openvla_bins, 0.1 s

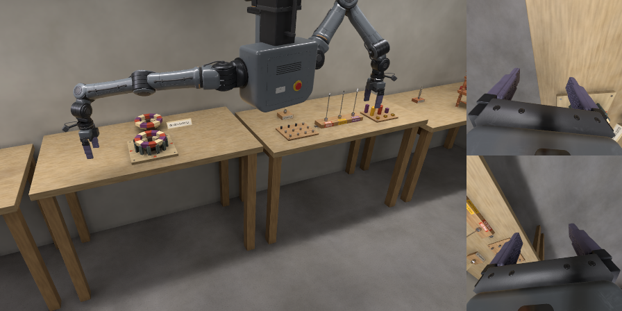R 744 -285 1760, 2 86 52, 20 50 -84, 94. L -670 -23 1565, 2 86 52, -9 -51 85, 94. Base. Camera 1782, -2 -86 -51

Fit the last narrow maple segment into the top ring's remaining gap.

done
